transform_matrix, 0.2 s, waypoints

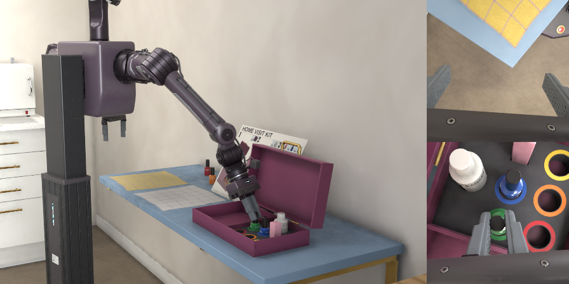R 131 -710 69, 6 -49 -87, -99 -13 0, 16. L 296 269 181, 0 0 -100, -96 -27 0, 110. Base. Camera -1158 -1817 607, 70 70 -18, 71 -71 0
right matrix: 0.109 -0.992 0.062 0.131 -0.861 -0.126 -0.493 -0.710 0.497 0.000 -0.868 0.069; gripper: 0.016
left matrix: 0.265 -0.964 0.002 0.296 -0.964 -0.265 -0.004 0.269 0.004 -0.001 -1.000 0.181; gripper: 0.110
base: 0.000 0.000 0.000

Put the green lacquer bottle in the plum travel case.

right matrix: 0.110 -0.992 0.062 0.132 -0.862 -0.126 -0.492 -0.710 0.496 0.001 -0.869 0.068; gripper: 0.032
left matrix: 0.265 -0.964 0.002 0.296 -0.964 -0.265 -0.006 0.269 0.006 0.000 -1.000 0.181
